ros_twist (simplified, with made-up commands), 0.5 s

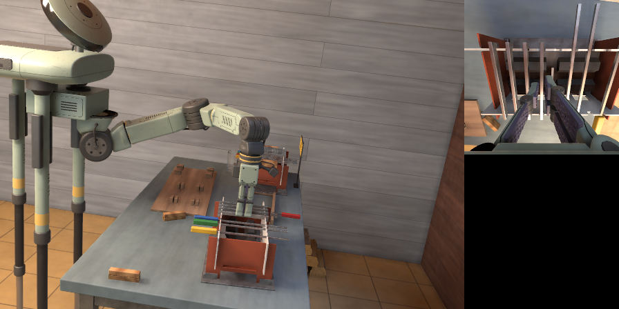R 765 -214 150, 0 0 -100, 8 -100 0, 11. Base. Camera 815 -1494 659, -8 96 -26, 99 11 11

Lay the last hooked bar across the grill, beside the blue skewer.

twist: {linear: {x: 0.001, y: 0.010, z: 0.037}, angular: {x: 0.00, y: 0.00, z: 0.00}}
gripper: {position: 0.011}
cmd_vel: {linear: {x: 0.000, y: 0.000}, angular: {z: 0.000}}
